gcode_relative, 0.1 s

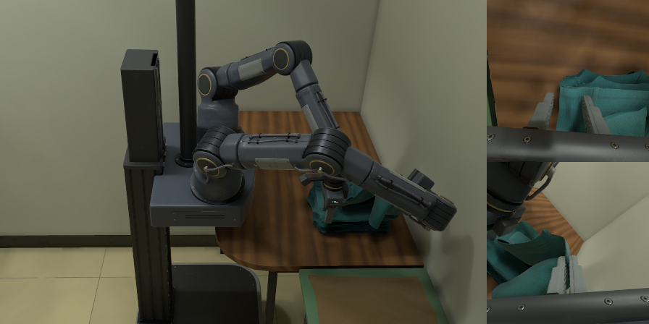R 549 -231 254, -18 95 -24, 58 31 75, 4. L 392 -176 83, 0 11 -99, 1 99 11, 40. Base. Camera 59 -1469 1163, 5 82 -57, 100 -4 3

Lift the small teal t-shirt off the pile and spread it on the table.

T1 G91 G1 X0.0 Y0.0 Z0.0 A0.0 B0.0 C0.0 S4.0
T2 G91 G1 X0.0 Y-0.2 Z-1.1
